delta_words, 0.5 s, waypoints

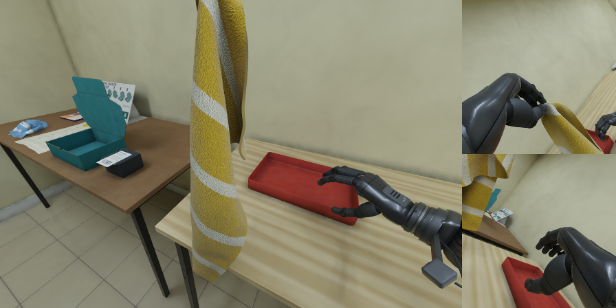R 247 303 324, -43 66 62, -38 -75 54, 59, tips 15 10 125, 22 84 125, 4 84 125, -13 85 122, -27 87 109. L -43 -79 286, 69 68 24, -64 73 -24, 0, tips 19 -47 121, 22 -60 126, 4 -53 124, -13 -51 122, -27 -53 110. Base. Head -3 20. Camera 484, 0 50 87, 100 -1 0

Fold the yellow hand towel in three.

R right 0 close 1t500500500i500500500m500500500r500500500l500499500 L left 1 up 3 near 6 tipaway 1 cw 18 tipright 1t502468479i497527488m500508496r500500500l500499500 B500500500
